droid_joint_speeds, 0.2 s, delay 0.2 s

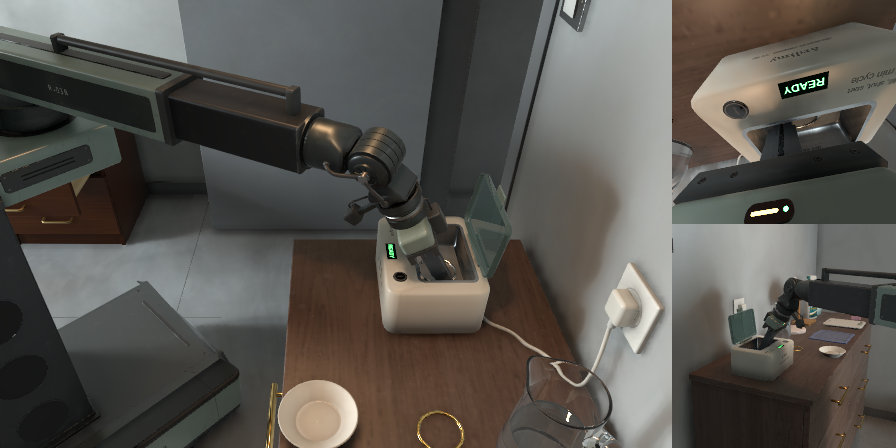R joints 73 206 14 -65 -31, 355 -780 867, 34 -34 -88, 71 70 1, 4. Torso joints 591. Camera -246 -1104 1477, 58 55 -61, 70 -72 1

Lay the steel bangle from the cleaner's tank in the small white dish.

[0.00, -0.001, 0.00, 0.00, 0.00, 1.00, 0.075]
